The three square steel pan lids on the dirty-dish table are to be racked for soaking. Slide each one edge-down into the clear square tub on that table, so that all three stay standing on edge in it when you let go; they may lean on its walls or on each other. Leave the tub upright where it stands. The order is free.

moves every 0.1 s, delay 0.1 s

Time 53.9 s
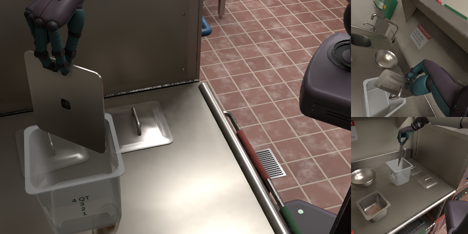C542 R449604396490598482451480415000t514538624i525552626m505554626r490543556l478542551e544553471

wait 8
Rt503520492i496489495
hold
hold
hold
hold
hold
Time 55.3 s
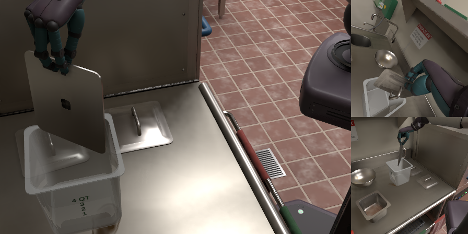C542 R449604396490598482451480415001t514538624i524552626m505554626r490543556l478542551e544553471

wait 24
Rt504520492m500490494
hold
hold
hold
R501507500500499500500t504517494m499492496
R499516499501497500500t503514495i497491496m499493497
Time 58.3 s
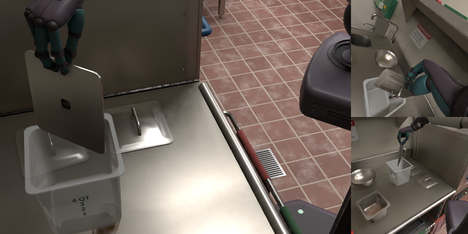C542 R449604396490598482451480415001t515538624i524553626m506554625r490543556l478542551e544553471

R499527499501496499500t503511496i498493497m500494497
R498535500502495499500t502509497i498494497m500495497
R498543502502495499500t502508498i498494498m500496498
R498548503503494499500t502507498i499495498l500500501
R498552504504494498500r500499501l501500501
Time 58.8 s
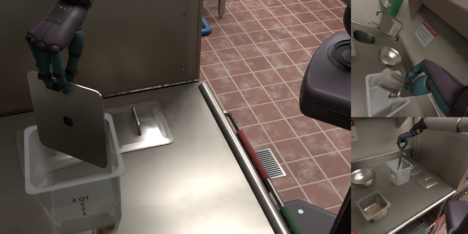C542 R448616396492598484455482412002t515537624i524553626m506554626r490543556l478542551e539558472

R498554505505493498500t502506498i499495498m500497498r500499502l501500502
R499553505504494499500i499496499r500499502l501499502
R499551505504495499500m500497499
R500547505t501506499r500500501
R500543504503498499500r500500501l500500501
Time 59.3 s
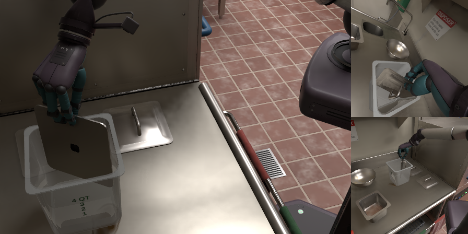C542 R447637398495599489462488408002t516536624i524553626m507554626r490542558l479541553e532567472

R501537503
R502531503t501506498r500499501
R502523502
R502518502
R502511502i499497499l501500501
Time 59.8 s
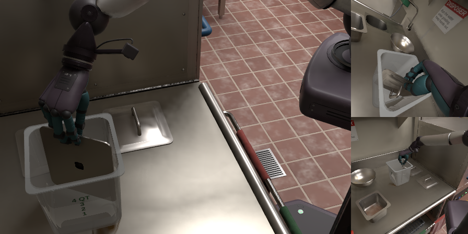C542 R446650399496599491463490408002t515536625i524553626m507554626r490541560l478541554e529573472

hold
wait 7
Rt502505499r500500501
Rt501502499i500499499m500499499r500500501
Rt500499500i500501500m500501500r500500499
Rt500498500i500503500m500502500r500500499
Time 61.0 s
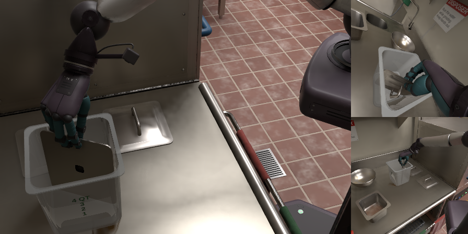C542 R446653399496599491463490408003t515536624i524553626m507555626r490541561l479541555e528575473

Rt500496500i500504500m500504500
R501499500t500489500i500514500m500513499r500500502l500499501
Rt500482500i500522500m500518499r500499503l500499502
Rt500486500i499516500m499516500r500498503l500499503
Ri499509499r500499503
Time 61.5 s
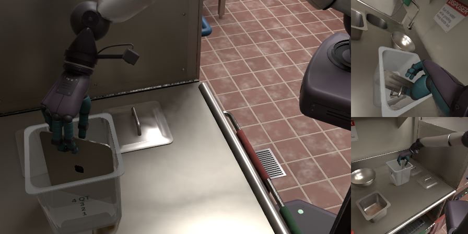C542 R446653399496600491463490408035t515521625i524572626m507571625r490540562l479540556e528575473

Rt500498500l500500502
Ri500501500r500500502l500500502
Rr500501502
hold
R502498501
R502497501
R502493501
R502488501
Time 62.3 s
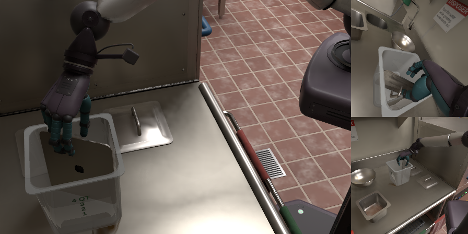C542 R446653399496600491463490408044t515517625i523576626m506576625r490540566l479539560e528575473

R502480503
R504472508
R509468519499504501500
R516469532499510502500
R524475545498517503500
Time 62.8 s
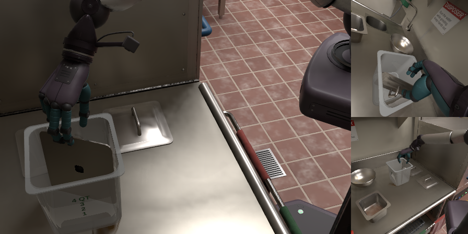C542 R447645401496599491462490408044t515517625i523576626m506576625r490540566l479539560e530571474

R530481556497523503500
R534489562497527504500
R536495565497530504500
R536504564496531504500
R535513563496531504500
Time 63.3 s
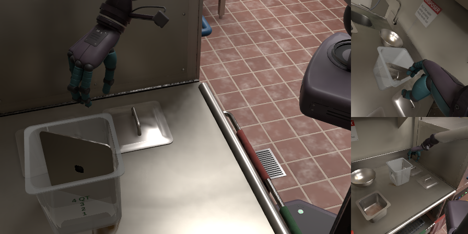C542 R456638419489599489441485420044t515517625i523576626m506576625r490540566l479539560e549554486

R534523562496530504500
R533529561497530504500
R532534558497529504500
R529537553497528504500
R523541542498523503500
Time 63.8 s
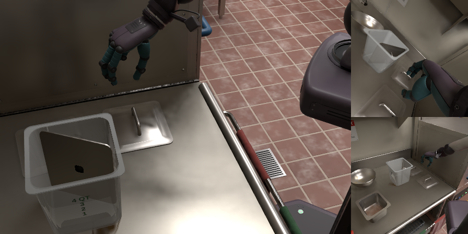C542 R469646445479597491414477455044t515517625i523576626m506576625r490540566l479539560e564547496

R515545528499517502500
R508549515499512501500
R503552507500508501500
R500550502500506501500
R500546500500504501500
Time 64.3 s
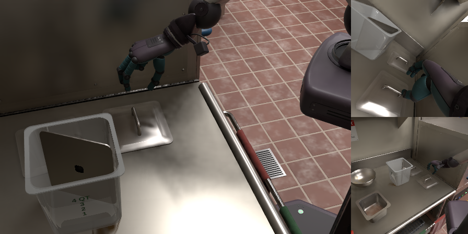C542 R474662456474596494407473476044t515517625i523576626m506576625r490540566l479539560e560556504

R500534499500503501500
R500520499
R501509500
hold
hold
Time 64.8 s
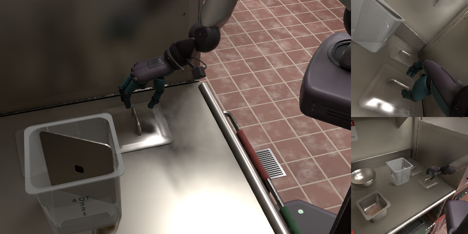C542 R474677456473596495406472480044t515517625i523576626m506576625r490540566l479539560e552566507

hold
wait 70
R499505500t500505500i500495500m500495500
R497512500t500506500
R495520499i500494500m500495500
R494525499t500505500i500494500m500495500
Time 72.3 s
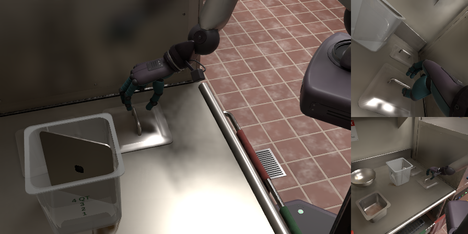C542 R473679456473596495406472480035t515522625i523572626m506572625r490540566l479539560e551568508

R494525499499500500500t500505500i500494500m500495500e486527507
R495522500t500505500i500494500m500495500e488525507
R497515500t500505500i500494500m500495500e492519505
R498509500500500500500t500505500i500494500m500495500e495512503
Rt500505500i500494500m500494500
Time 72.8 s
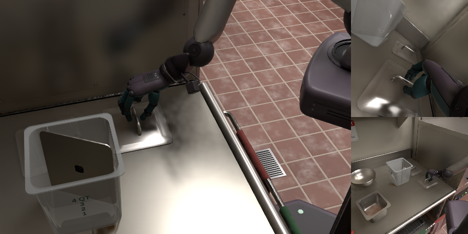C542 R471687456473596494406472481021t515528625i524563626m506565626r490540566l479539560e546577510

Rt500505500i500494500m500494500
Rt500505500i500494500m500494500
Rt500505500i500494500m500494500
Rt500505500i500494500m500494500
Rt500506499i500498499m500494499
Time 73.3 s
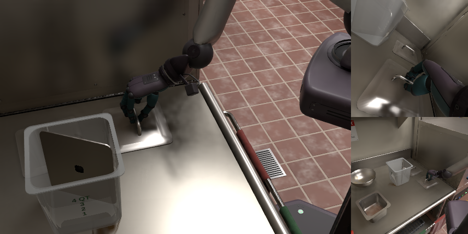C542 R470688455473596494406473481003t515536625i524554626m506555626r490540566l479539560e545578510

Rt500503500i500497499m500498500
Rt500506498i499495498m500498498r500500499l500500499
Rt501511496i498492498m500496497r500500497l500500497
Rt502515494i497491497m500494496l501500497
R501497500r500500497
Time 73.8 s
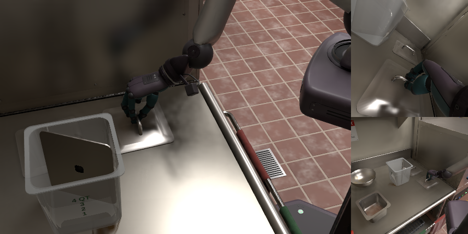C542 R470688455473596494406473481000t515539624i524552626m506552625r490540564l478539558e545578510

R501494500t502514495i498490496m499495498r500500497l501501498
R502487500l500500498
R502477500r500500497l500500498
R502464500500502500500i497492497l500500498
R501452499500504500500r499500497l500501498
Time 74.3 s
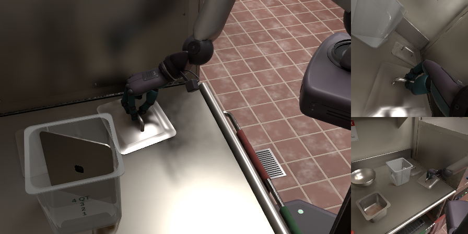C542 R470684455473596494406473481000t514541624i525550625m506551624r491540560l479540554e546575509

R501442498500509500500
R500436496500514500500t504513496r500501498l500501498e525437452
R500433495500519500500
R500431495500522500500
R500432493500524500500i497491496r500501499l500501499
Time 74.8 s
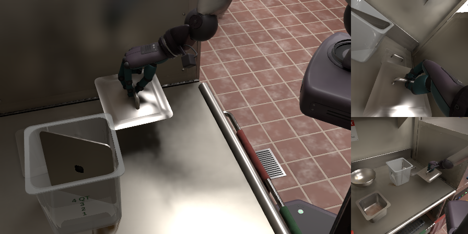C542 R470665455473596498404473492000t514541624i524551626m506550624r490541557l478541552e554554496

R499433489500525500500e537454428
R497444478500525501500
R495456465500525501500r499501499
R493473450500525500500
R492484440500525499500
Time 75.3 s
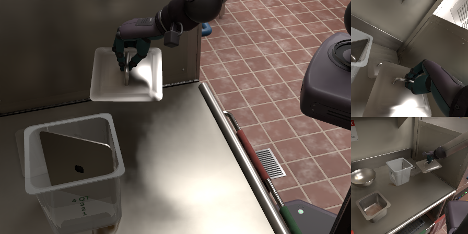C542 R468642449472596506407472523000t514541624i524550625m506550624r490542556l478542551e565538471

R492492433500525498500
R493494431500525499500
R493495431500525499500
R492495431501525500500
R491498431501525500500
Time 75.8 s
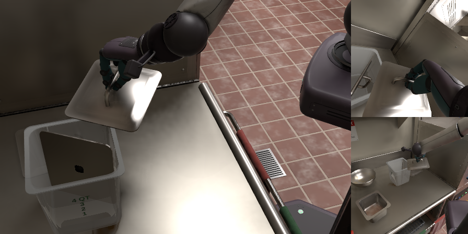C542 R464637426477596514420473553000t514541624i524550625m506550624r490542556l478542551e552544456

R491502434501524500500t505513495r500501500
R492510443500522500500
R493516455500519500500
R496519471500513500500
R498517484
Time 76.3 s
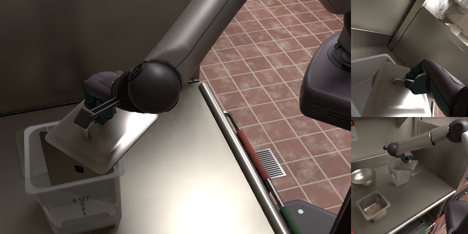C542 R459640400483596522441473576000t515541624i524550625m506550624r490543556l478542551e538561436

R500511493500503500500
hold
R501502499
hold
hold
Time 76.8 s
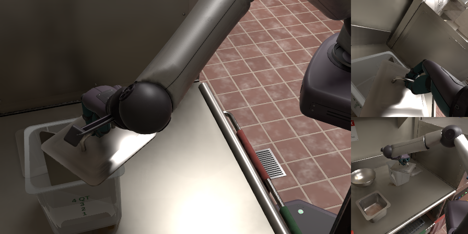C542 R459644398484596522444473578000t515542623i524550625m506551624r490543556l478542551e536567430

hold
hold
hold
hold
hold
hold
hold
hold
hold
hold
hold
hold
Rt504511496i497491496
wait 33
Rt502508497i498494498m500498499
Rt500502500i500499500m500499500
Rt500499500i500501500m500502500
Rt500497500i501506501m500504500
Rt500494500i500508500m500508500r500499501l500500501
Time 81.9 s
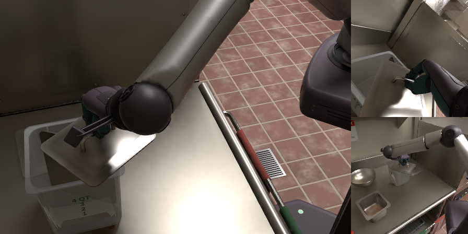C542 R459644397484596522444473578000t515540624i525551626m506551625r490543556l478542551e535568430

Rt500479500i501520501m500518500r500498503l500498504
Rt500484500i500515500m500517500r500499503l500499503
Rt500490500i499511499r500499506l501498505
Rl500500503
Rl500500503
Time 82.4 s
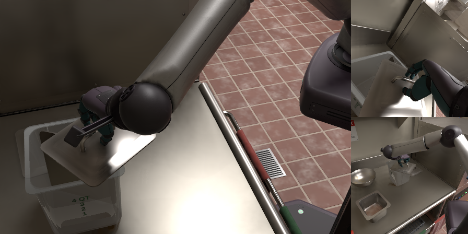C542 R459644397484596522444473578031t515523624i525569626m506570625r490542559l478541554e535568430

Rr500500502l500500502
Rr500500502
R502497501r500500502
R502492500l501500501
R503485499r500499501
R505477499500498502500
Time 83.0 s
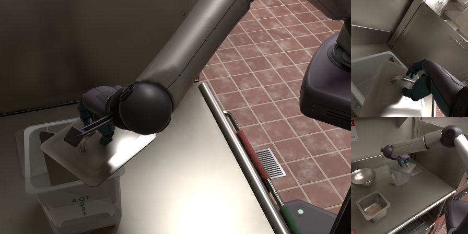C542 R459644397484596522444473578034t515522624i524571625m506572625r490541565l478540559e536567430

R509472501500494504500l500499501
R514474506500487509500
R519480512500480513500
R524488518500474518500
R527493522501469520500
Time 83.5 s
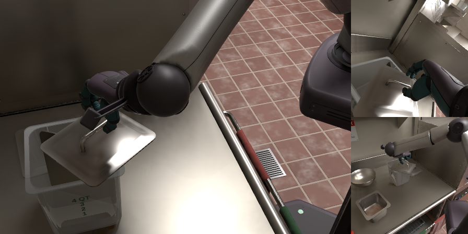C542 R461635398475595520438468572034t515522624i524571625m506572625r490540566l478539560e541558435

R529496525501467521500
R529499526501466521500
R528501527501466521500
R527504528501466520500
R525507529501466520500
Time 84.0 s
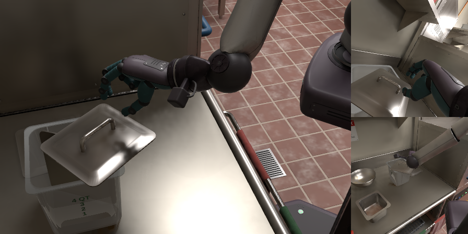C542 R469632407444582505426447542034t515522624i524571625m506572625r490540566l478539560e556543447

R523509529500465520500
R521510529500465521500
R520511528500464521500
R518513526499464521500
R516515523499464521500
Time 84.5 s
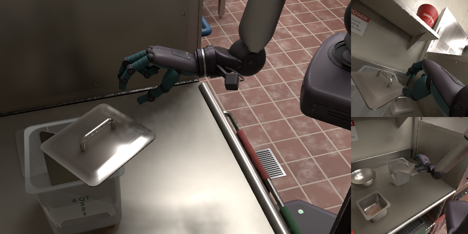C542 R476635417427564477433426508034t515522624i524571625m506572625r490540566l478539560e555542457

R512520518499464521500
R508525513499464522500
R503529508500465522500
R500531503500468520500
R497530498500475516500
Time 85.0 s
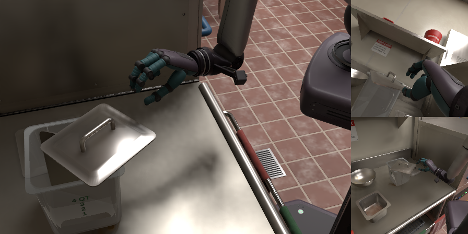C542 R480640422429546446455412484034t515522624i524571625m506572625r490540566l478539560e539558470

R495525495500482512500
R496516495
hold
hold
hold
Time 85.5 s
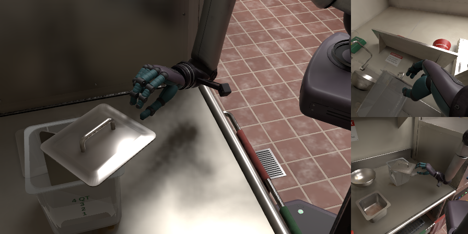C542 R478650421440534428478406474034t515522624i524571625m506572625r490540566l478539560e529573472

hold
hold
hold
hold
hold
hold
R501499500
hold
hold
hold
R501499501
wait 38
R498499496t500505500i500496500m500496500
R494499491500499500500
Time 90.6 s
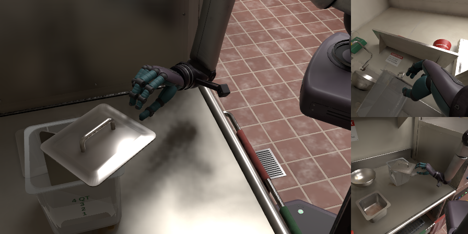C542 R478650420440534428478406474034t515522624i524571625m506572625r490540566l478539560e529573472

R490499485i500496500
R488499482t500504500i500496500m500496500
R488499482t500504500i500496500
R489499484t500504500i500496500m500496500
R492500488500500501500t500504500i500496500m500496500
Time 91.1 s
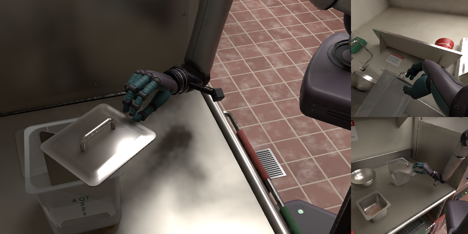C542 R475650416441534427478406474023t515528624i524566625m506566625r490540566l478539560e528574470

Rt500503500i500496500m500496500
Rt500504500i500496500m500496500
Rt500504500i500496500m500496500
Rt500504500i500496500m500496500
R501498500t500504500i500496500m500496500
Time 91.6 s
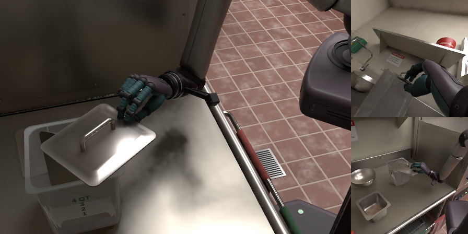C542 R472650412441534427479406474009t515535624i524559625m506560625r490540566l478539560e527575468

R501495499499500500500t500504500i499500500m500496500
R500490498499500501500t500501500i499499500m501500500
R499480497497500502500t500506498i499497499m500499499r500500499l501500499
R497470495497500503500t501512496i499494498m500496498r500500497l501500497
R494459491t501514494i499493497m499495497
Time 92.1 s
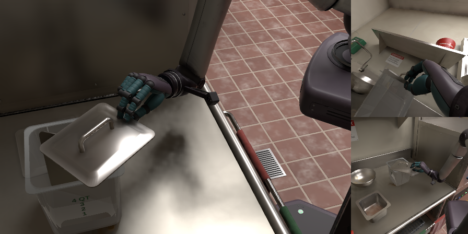C542 R471648412440533427479405475005t515537625i523557626m506557625r490540566l479539560e528573468

R491450488499500501500t501513495r500500497l501500497
R489442485502499498500i499492497m500495498r500500497l501501497
R488438483505499496500
R487437483509498493500i498491497r500500497l500500498
R487439484513497491500m499494497r500501497l500500498
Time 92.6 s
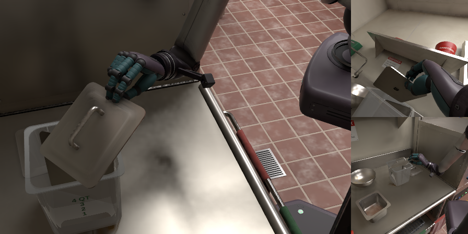C542 R467630407441533426479406474001t516540623i524557625m506556625r490540561l479540555e536560466

R486446486516496489500
R485454489518495487500
R483462491520495486500t502510497m500492496r500501498l500501498
R482467492521494486500
R482472493521494487500
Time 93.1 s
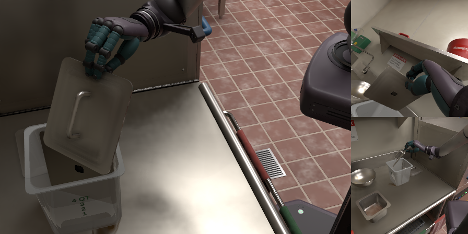C542 R462612401452556432468417455001t515540623i523556625m506557626r490541558l479540552e553544461

R483477494522494487500r499501499l500501499
R484484495522494487500
R484488496523494488500
R484492497523494488500
R485494497523494488500
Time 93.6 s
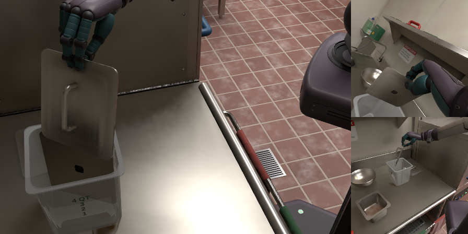C542 R455605399470580448461440430001t515540623i523556625m507557625r490542556l478542551e557541456

R487495497521495489500
R489496497518496491500
R493497499513497494500
hold
hold
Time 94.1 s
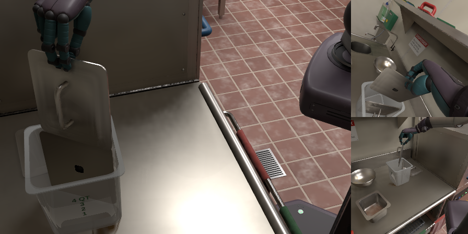C542 R450604398485594468460465416001t515540624i523556625m507556625r490542556l478542551e551546448

hold
hold
R502499500
hold
hold
hold
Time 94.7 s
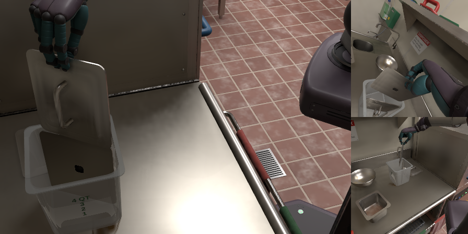C542 R450604399487595472460469414001t515540624i523556625m507556625r490542556l478542551e551546448

R503498500499500500500
hold
hold
Rt503511497m499492496r500501500
hold
hold
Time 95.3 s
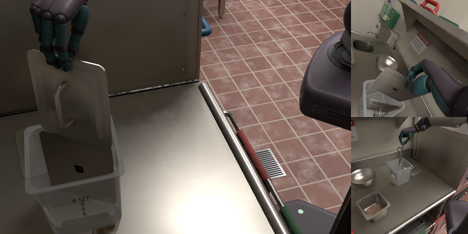C542 R450604398487595472460469414001t515539624i523556625m506556625r490542556l478542551e551546448

hold
hold
hold
hold
hold
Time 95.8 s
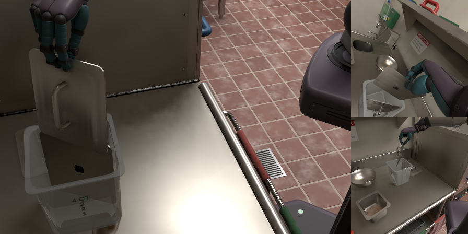C542 R450604398487595472460469414001t516539624i523556625m506555625r490543556l478542551e551546448

hold
hold
hold
hold
hold
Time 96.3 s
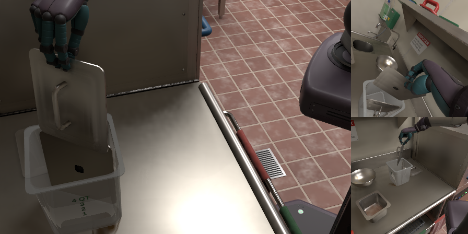C542 R450604398487595472460469414001t516539624i523556625m506555625r490543556l478542551e551546448

hold
hold
Rt501512495i499493497m500494496
hold
hold
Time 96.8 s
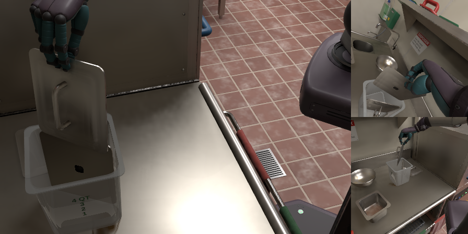C542 R450604398487595472460469414001t516539624i523556625m506555624r490543556l478542551e551546448

hold
hold
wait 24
Ri499493498m499493497
Rt502511497
hold
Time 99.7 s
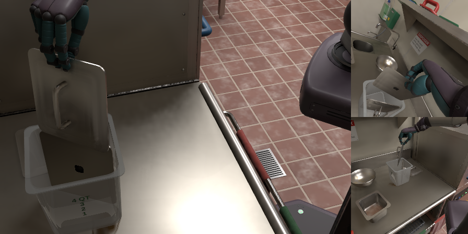C542 R450604398487595472460469414001t515539624i524556625m507556624r490543556l478542551e551546448

hold
hold
hold
hold
R500507497501499500500
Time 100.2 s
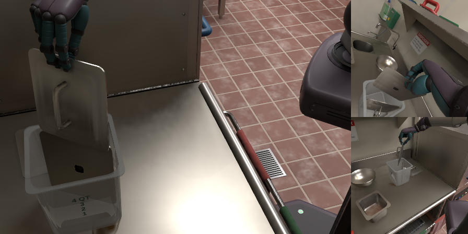C542 R450604398487595472460469414001t516539624i524556626m506556625r490543556l478542551e551546448

R499515495502498501500t501509497i498494498m499494497
R498527492503497501500t501507497i499495498m499495497
R498535491504497500500t501506498i499496498m500496498
R499542490505496499500t501505498
R500547489506495498500t501505499m500497499l500500501
